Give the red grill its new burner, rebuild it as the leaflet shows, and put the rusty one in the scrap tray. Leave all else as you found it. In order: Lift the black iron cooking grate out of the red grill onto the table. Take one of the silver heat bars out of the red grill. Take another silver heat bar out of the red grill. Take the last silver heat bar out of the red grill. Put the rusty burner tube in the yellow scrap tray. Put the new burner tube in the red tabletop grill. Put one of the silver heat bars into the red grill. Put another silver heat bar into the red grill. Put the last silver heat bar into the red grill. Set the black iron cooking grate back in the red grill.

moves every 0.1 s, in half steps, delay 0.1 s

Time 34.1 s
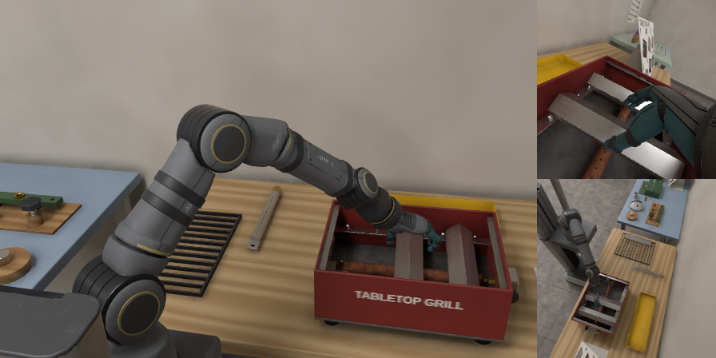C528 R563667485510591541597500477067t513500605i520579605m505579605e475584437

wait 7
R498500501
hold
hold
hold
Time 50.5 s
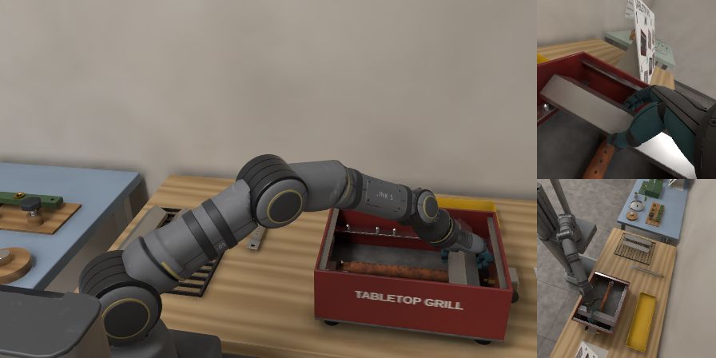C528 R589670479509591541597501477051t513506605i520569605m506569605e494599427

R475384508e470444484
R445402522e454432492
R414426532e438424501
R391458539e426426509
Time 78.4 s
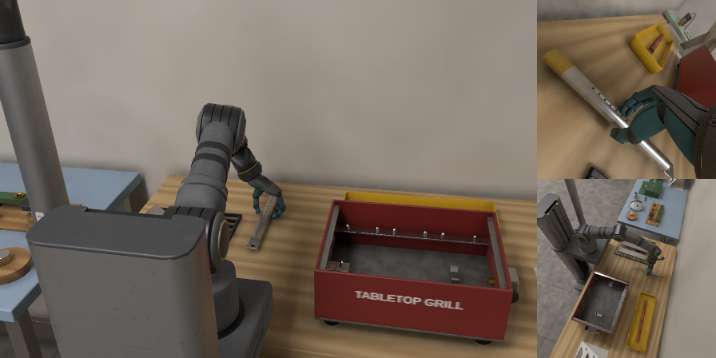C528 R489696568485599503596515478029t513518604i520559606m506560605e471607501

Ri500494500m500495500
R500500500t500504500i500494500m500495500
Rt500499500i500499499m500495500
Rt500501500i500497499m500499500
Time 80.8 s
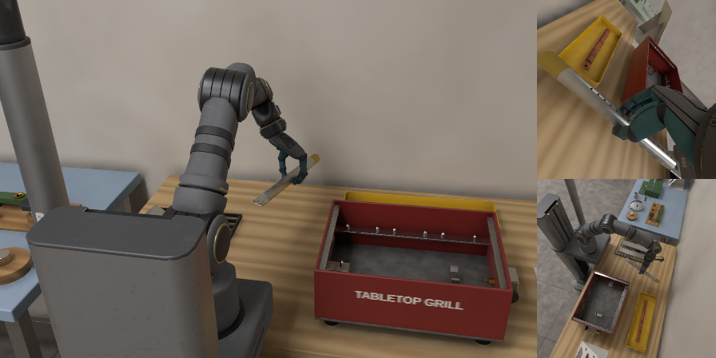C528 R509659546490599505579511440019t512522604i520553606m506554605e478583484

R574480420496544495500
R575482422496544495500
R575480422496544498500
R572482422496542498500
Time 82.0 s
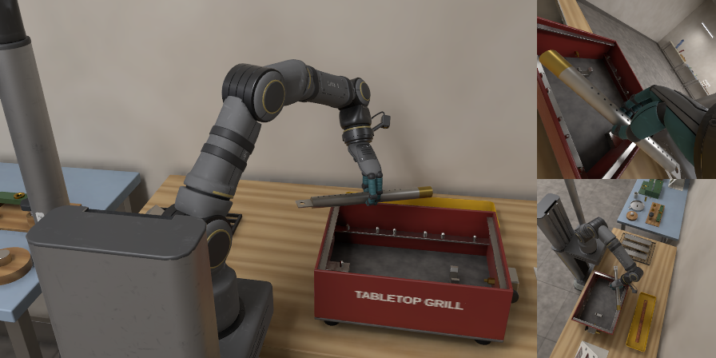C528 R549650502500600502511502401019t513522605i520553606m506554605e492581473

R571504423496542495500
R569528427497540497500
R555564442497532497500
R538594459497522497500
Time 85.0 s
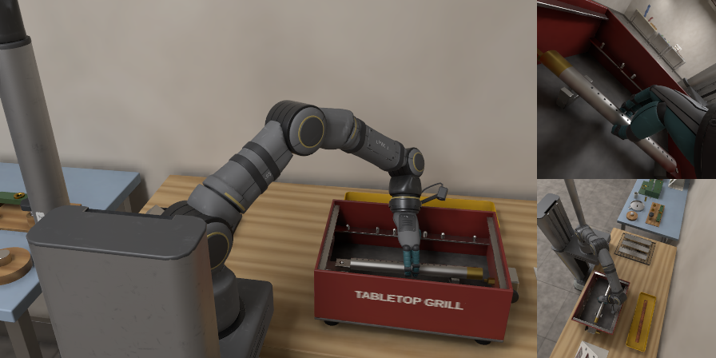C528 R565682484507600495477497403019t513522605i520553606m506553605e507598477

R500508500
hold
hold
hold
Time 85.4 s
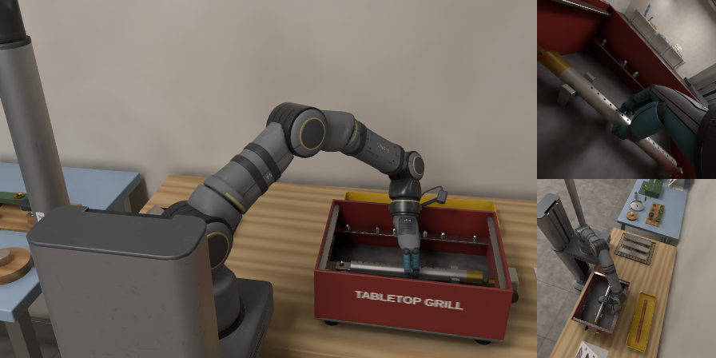C528 R565684484507600495477497403019t513522605i520553606m506553605e507599478

R498500501
R500502500501502502500
R500504500501502504500
R500504500501500504500t501515496i498491497m499494498
Rt500505499i499497499m500498499
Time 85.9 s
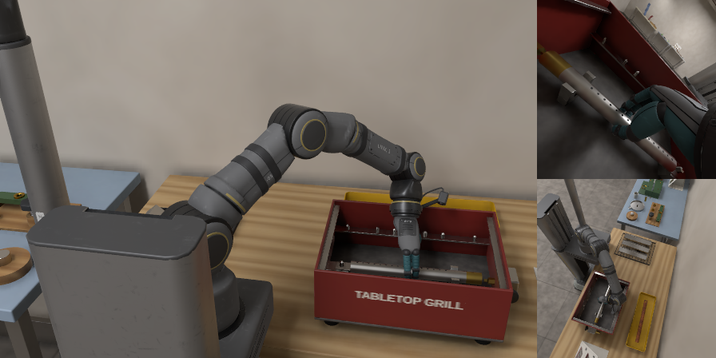C528 R565685484505600496476497403019t513522605i520553606m506554605e508600478

Rt500499500i500501500m500501500
Rt500499500i500501500m500501500
Rt500498500i500502500m500502500
Rt500498500i500502500m500502500
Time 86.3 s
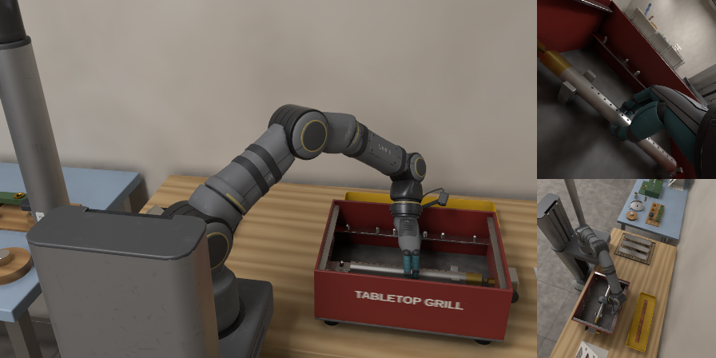C528 R565685484505600496477497403024t513519605i520555606m506556605e508600478

Rt500495500i500506500m500505500
Rt500494500i500509499m500507500
Rt500497500i500507499
Ri500503499
Rt500501500
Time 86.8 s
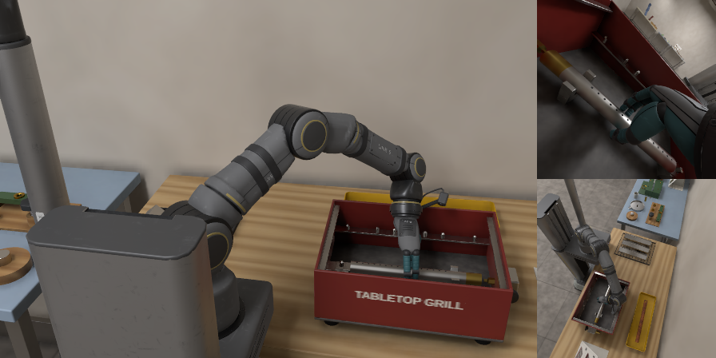C528 R565685484505600496477497403036t513514605i520563606m506562605e508600478

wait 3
R500482500
R500458500
R497426503
R492402507500498500500
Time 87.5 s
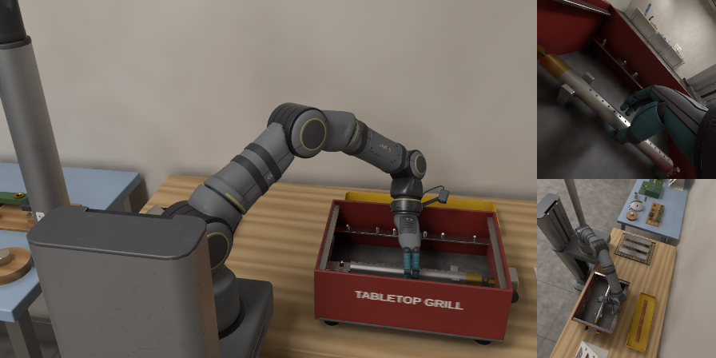C528 R565680484505600496477497403035t513515605i520563605m506563605e506596477

R480386517502492499500
R467386529503484497500e452434478
R444402545503474495500e439432478
R427424560505468493500
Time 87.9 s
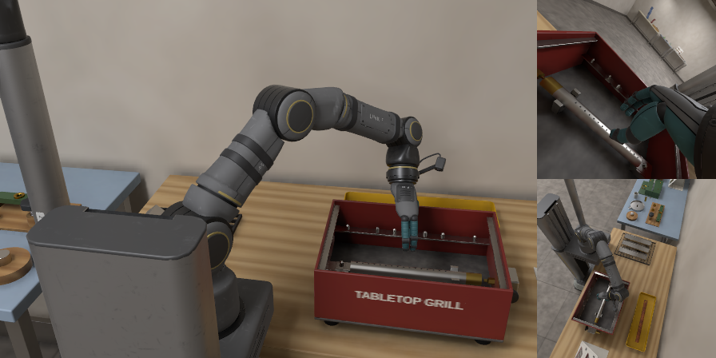C528 R561660488506600498483499401035t513515605i520563605m506563605e498585473

R414452569506462492500
R410478573506460492500
R407498575506458492500
R408512577506458492500
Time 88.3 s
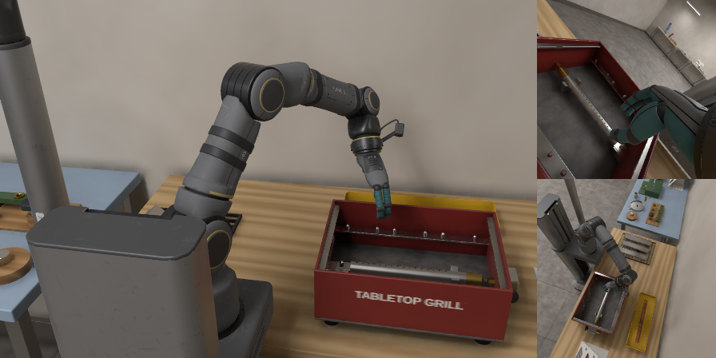C528 R546652501512599504507503400035t513515605i520563605m506563605e485576471

R408518577506458492500
R409520576506458492500
R408520577508458491500
R409520576508458491500
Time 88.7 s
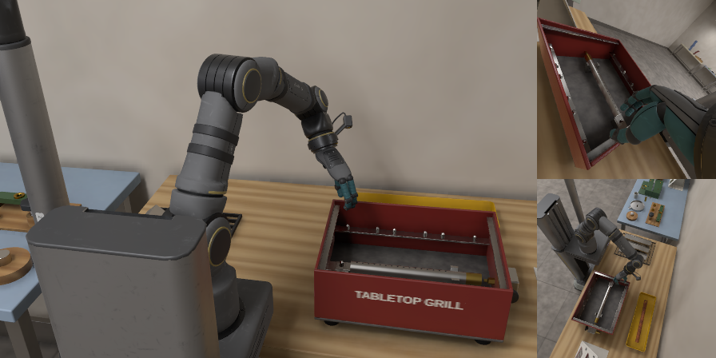C528 R529655515515598511534506406035t513515605i520563605m506563605e477574472

R408522574508458491500
R408522574506458492500
R409522576506458492500e477506520
R409520576506458492500
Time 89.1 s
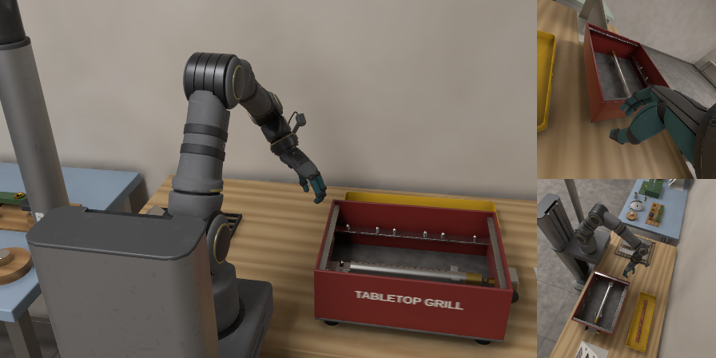C528 R512659529517596520558507419035t513515605i520563605m506563605e471574474

R409520576508458491500
R409522576509458492500
R409522576509458492500
R411522574508458491500
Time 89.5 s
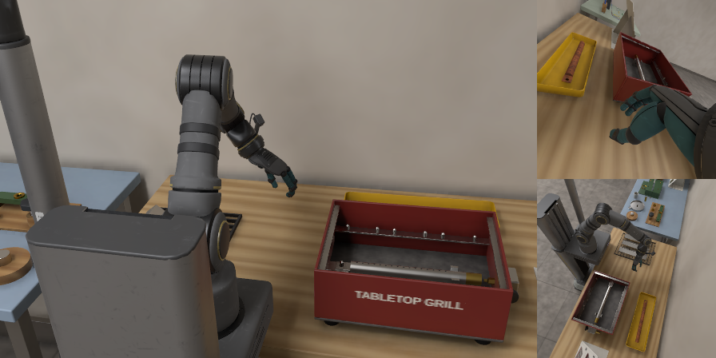C528 R496663544516594528578506437035t513515605i520563605m506563605e467577480

R411524574508458491500
R411526574508458491500
R415532573508460493500
R423534567506462492500
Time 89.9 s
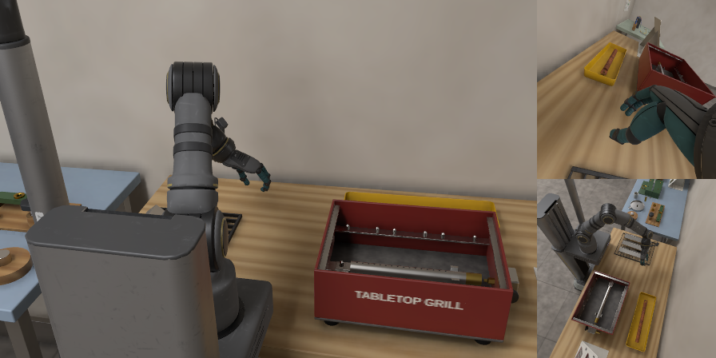C528 R479668558513592536592503460035t513515605i520563605m506563605e460582486

R444536548506472495500e481534530
R465532530505482496500
R485520513
hold
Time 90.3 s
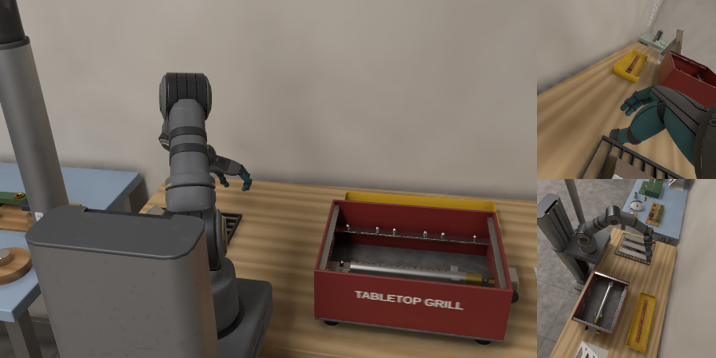C528 R469674567510591541597500475035t513515605i520563605m506563605e457588491

hold
hold
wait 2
R504500499
hold
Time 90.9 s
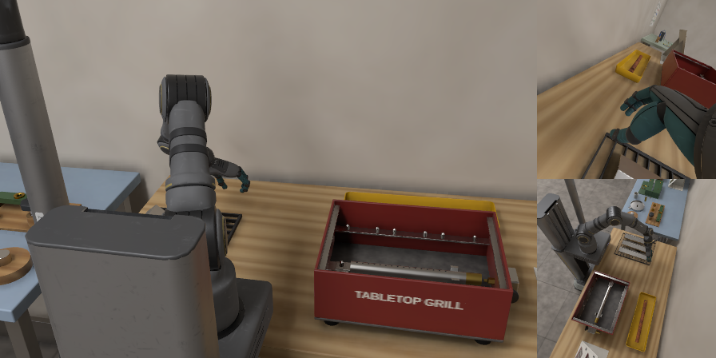C528 R469675567510591541597501476035t513515605i520563605m506563605e457587491

hold
R503498500
hold
hold
B497500500
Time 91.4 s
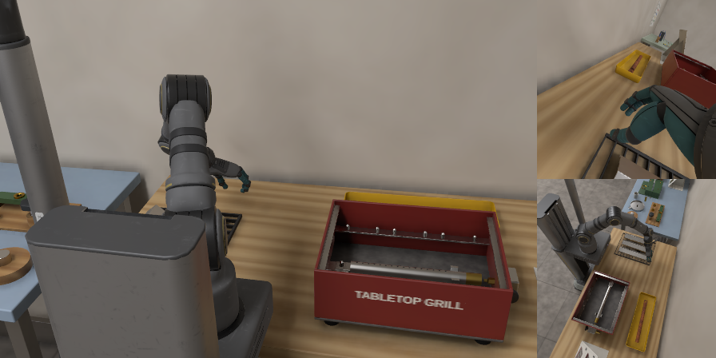C528 R469675567510591541597501476035t513515605i520563605m506563605e457587491

B486500500
B471500500
B456500500
B445500500
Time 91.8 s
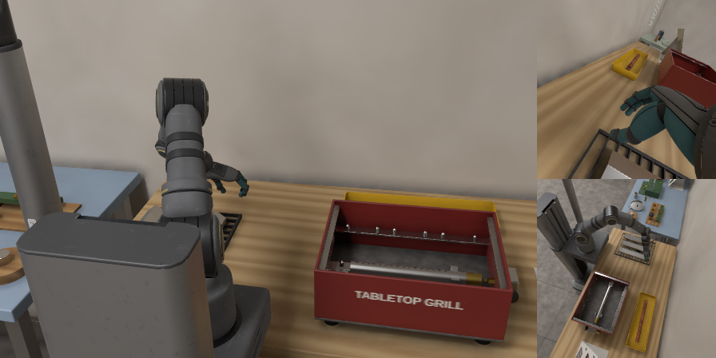C528 R467675557510591541597501476035t513515605i520563605m506563605e455587480

B439499499
B439499499
B443500500
B452500500
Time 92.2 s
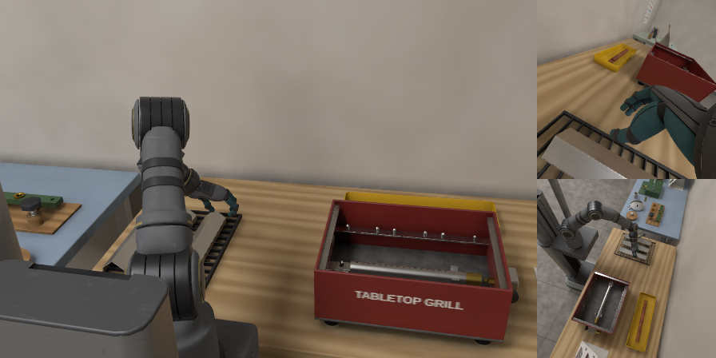C528 R462674532510591541597501476035t513515605i520563605m506563605e450587457

B464500500
B480500500
hold
hold
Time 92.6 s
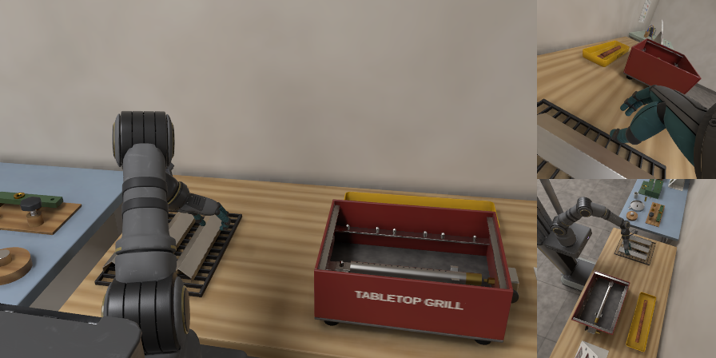C528 R459674523510591541597501476035t513515605i520563605m506563605e447588447

hold
hold
hold
hold
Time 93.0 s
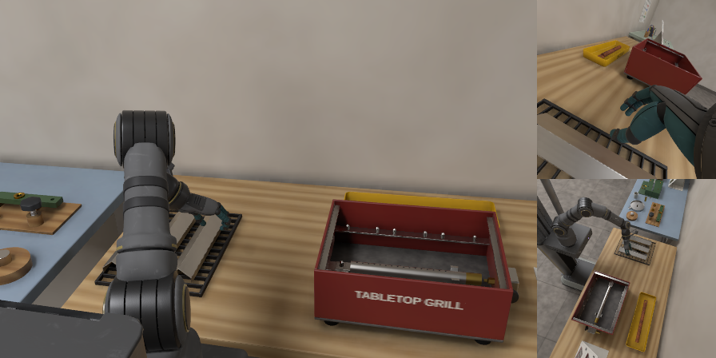C528 R459675523510591541597501476035t513515605i520563605m506563605e447587447

hold
B500504500
B500516500
B499528501
B499533501
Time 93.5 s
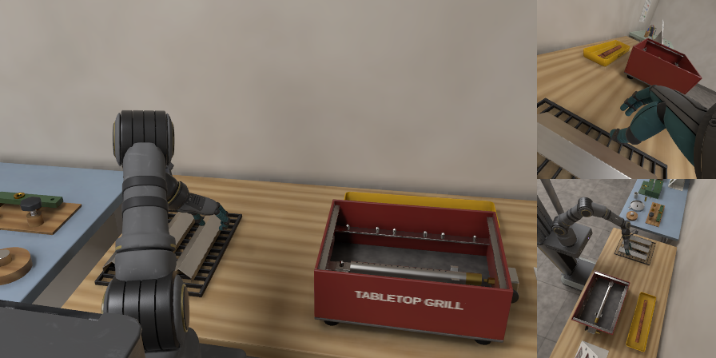C528 R456674524509591541597501476035t513515605i520563605m506563605e442587448

B499525500
hold
hold
hold
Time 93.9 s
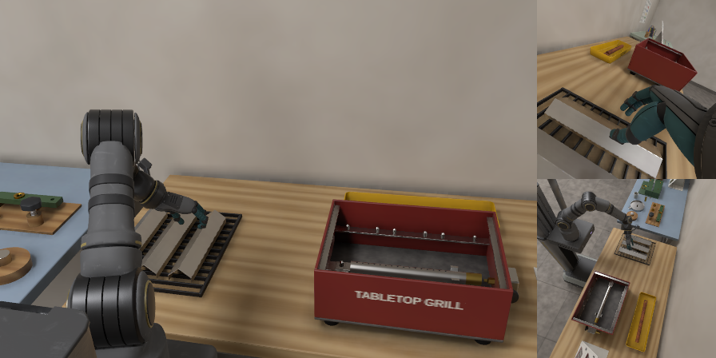C528 R447675526510591541597500476035t513515605i520563605m506563605e436587450

hold
hold
hold
hold
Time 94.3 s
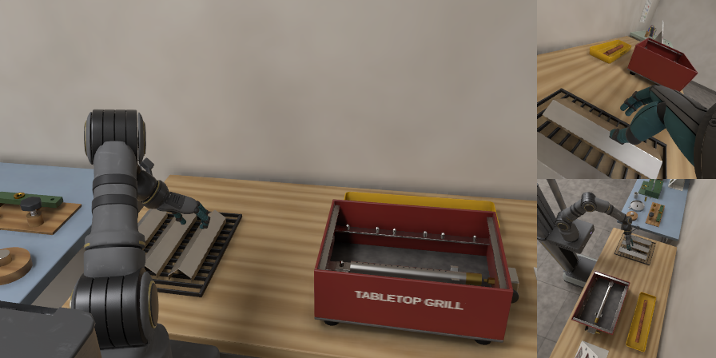C528 R447675526510591541597501476035t513515605i520563605m506563605e436587450

B502500500
B509500500
B515500500
B515500501
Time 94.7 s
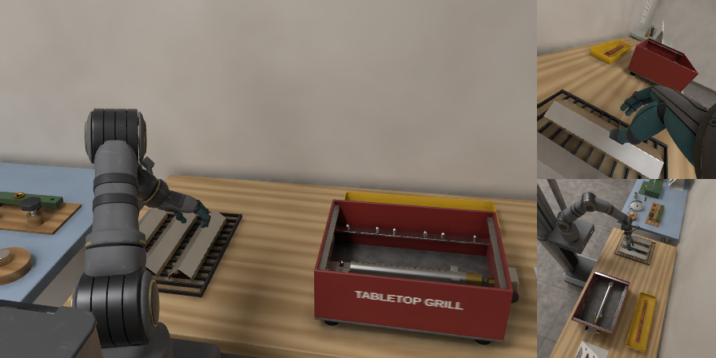C528 R448674529510591541597501476035t513515605i520563605m506563605e436587453

hold
hold
hold
hold
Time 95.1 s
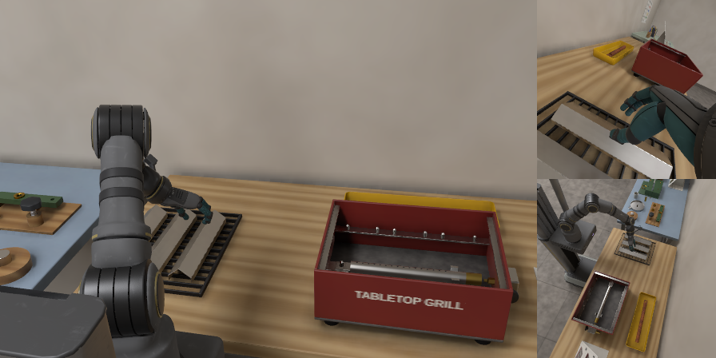C528 R448674531510591541597501476035t513515605i520563605m506563605e437587454

hold
hold
hold
R502510499t500496500i500505500m500505500
R502522499t500490500i500510500m500510500
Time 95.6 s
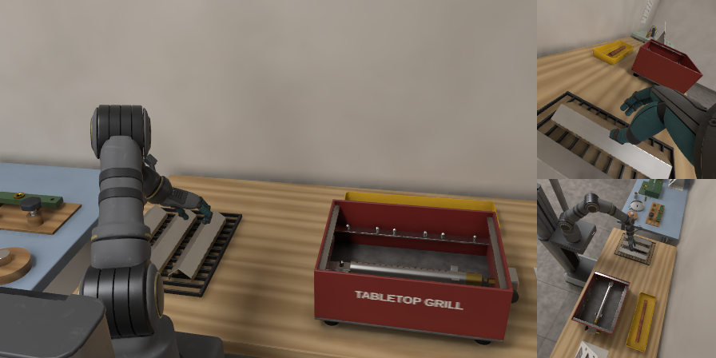C528 R448675531510591541597501476037t513515605i520564605m506564605e437588455

R500536500t500485500i500515500m500515500
R500544500
R501540502
R503530500
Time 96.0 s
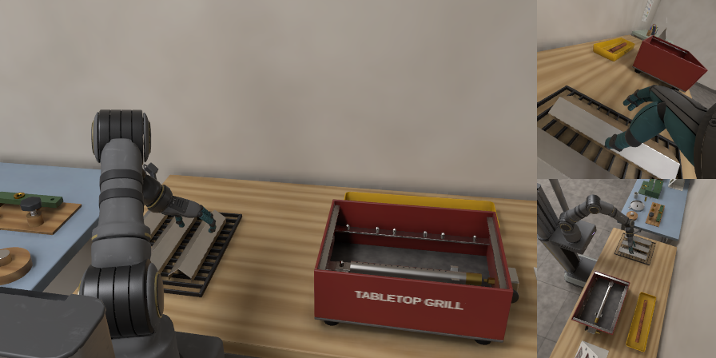C528 R448682531510591541597501476065t513501605i520579605m506578606e436591457

R502516499
hold
hold
hold
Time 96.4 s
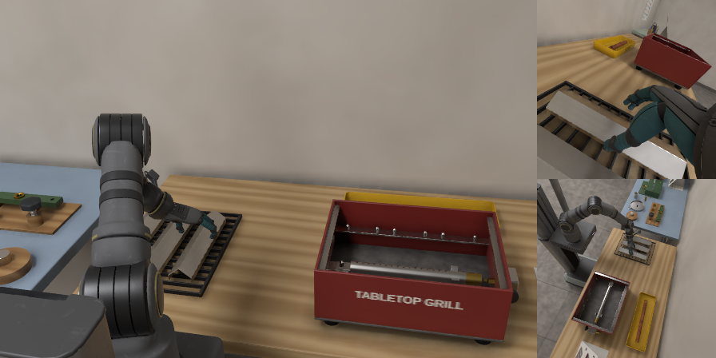C528 R448684531510591541597501476067t513500605i520579605m506579605e435592458

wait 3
R501512502
R503524503500498500500
R503532503
R503530500
R502526499
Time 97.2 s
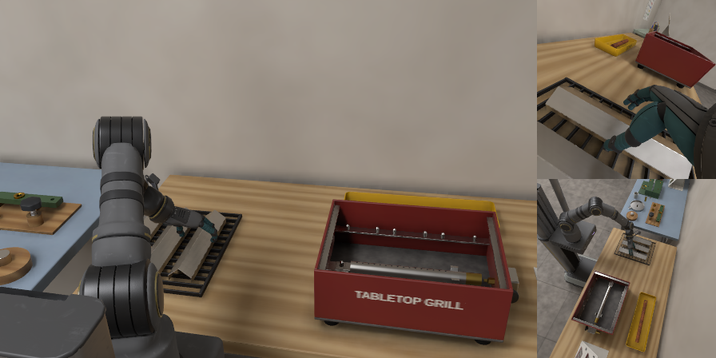C528 R448688531509591541597500477067t513500605i520579605m506579605e435595460

R502526499t500502500i500497500m500497500
R501524502t500504500i500495500m500495500
R501520502i500495500
R502512499t500504500i500495500m500495500
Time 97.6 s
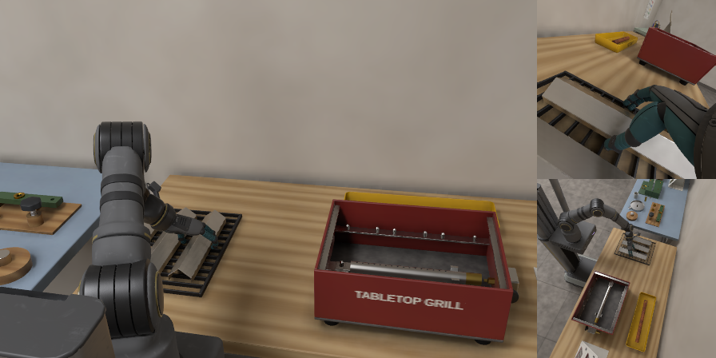C528 R448693531509591541597500477061t513502605i520575605m506575605e434598461

Rt500504500i500495500m500495500
R502502499i500495500m500495500
Rt500504500i500499500m499500500
R500500500i500498500m500498499
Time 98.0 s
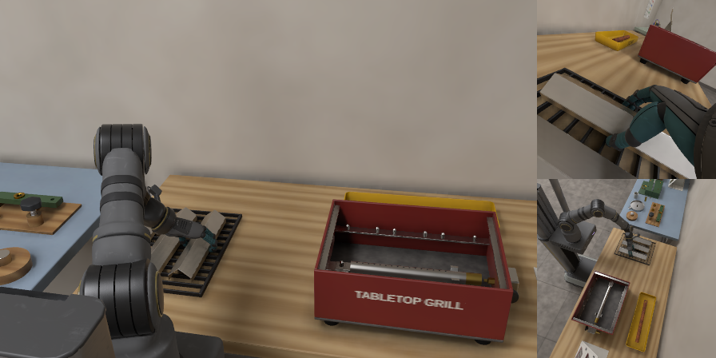C528 R448694531509591541597500477054t513505605i520571605m505572606e434598462

Rt501511500i499495500m500495499
Rt501518498i499490499m500490498
Rt501519498
Rt501519498i499489499m499489498
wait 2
R502480499
R504458499
R509422498
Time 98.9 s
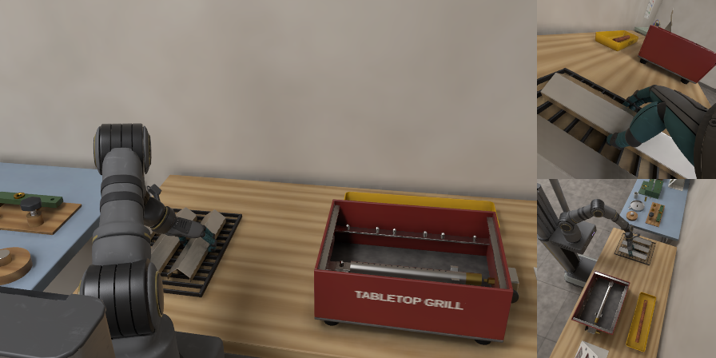C528 R448692531509591541597500477051t513507605i519570605m505570605e434597460

R518398493
R534384487e531428450
R555384481
R578398475
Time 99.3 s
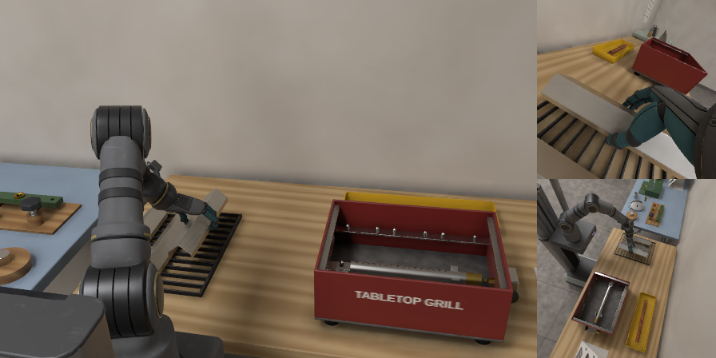C528 R453673529509591541597501477051t513507605i519570605m505570605e439584452

R596416468
R609436461
R617454458t500520497
R621470457
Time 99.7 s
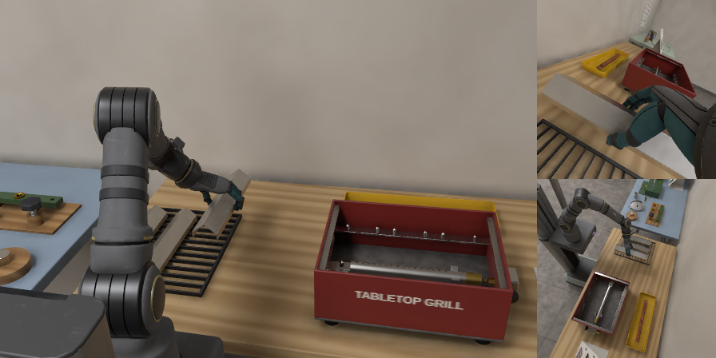C528 R472660522509591541597501477051t513507605i519570605m505570605e445575441

R624480457
R625486456
R625488456
R625488456502500499500
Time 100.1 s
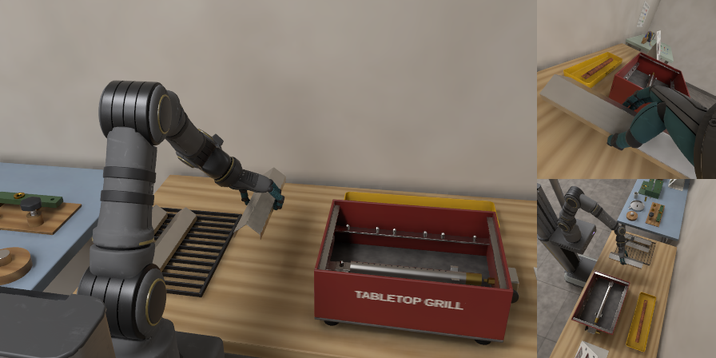C528 R494657514509591541597501477051t512507604i519570605m505570605e450572435

R625488456
R625488456
R625488456
R625488456
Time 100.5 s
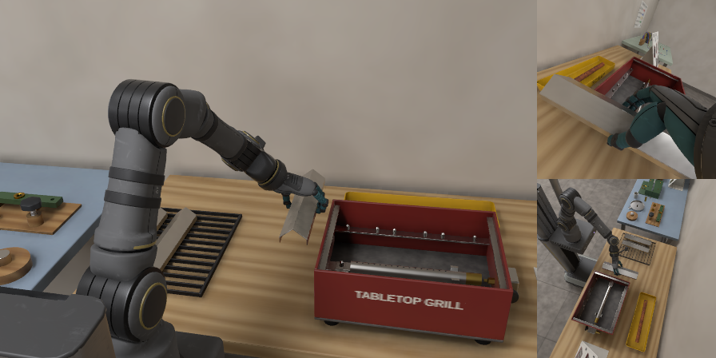C528 R517655506509590542597501477051t511507604i519570605m505570605e455571432

R625488456e546510489
R625488456
R625488456
R625488456
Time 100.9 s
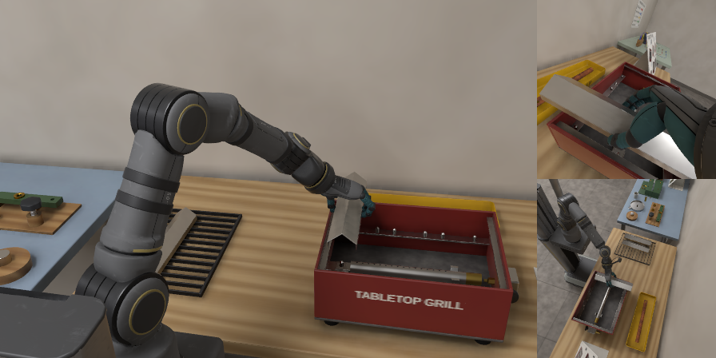C528 R540654497509590542597501477051t511507604i519570605m505570605e464573430

R624488457499498498500
R625488456
R624490457
R625494456502500499500t502520498
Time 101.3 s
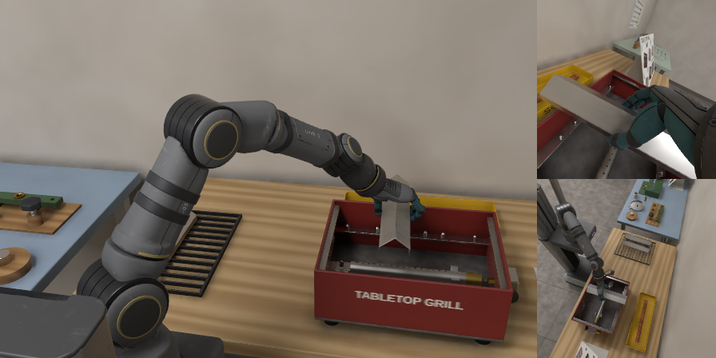C528 R562652489509591541598500478051t511507604i519570605m505570605e476579428

R622500455
R617510458
R603522464e572570480
R574530476
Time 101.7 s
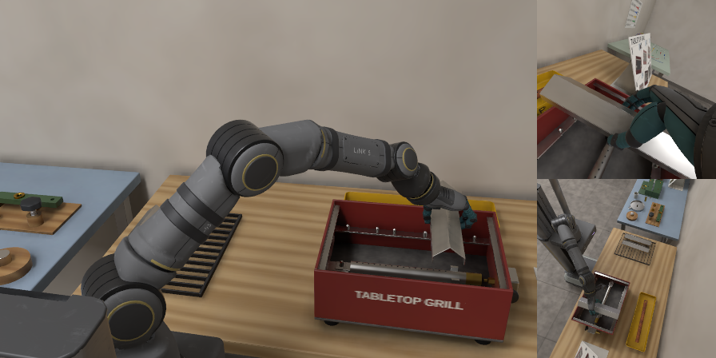C528 R584654481509591541598500478051t512507604i519570605m505570605e490590424

R544532486
R516522497
hold
hold
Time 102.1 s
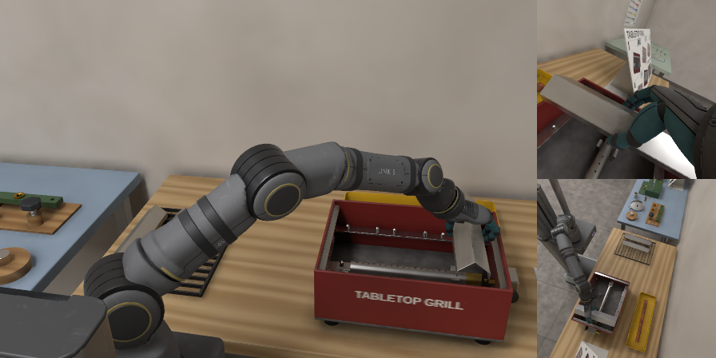C528 R590658479509590542598500478051t512507604i519570605m505570605e494596424

hold
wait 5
R497498500
R496498501
hold
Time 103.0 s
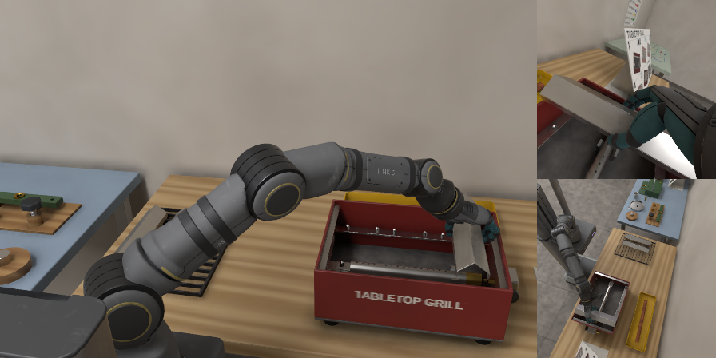C528 R589658479510590542598500478051t512507604i519570605m505570605e494595424

Rt503520498
hold
hold
R500508497
